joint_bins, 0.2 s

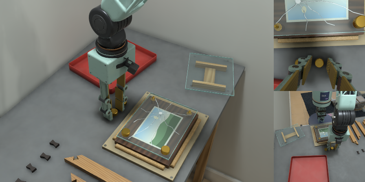R joints 9 54 90 0 36 2, 884 -131 27, 0 0 -100, 18 98 0, 44. Torso joints 168. Camera 456 507 808, 35 -65 -68, -87 -49 2

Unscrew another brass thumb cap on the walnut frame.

128 128 128 128 128 132 64 128
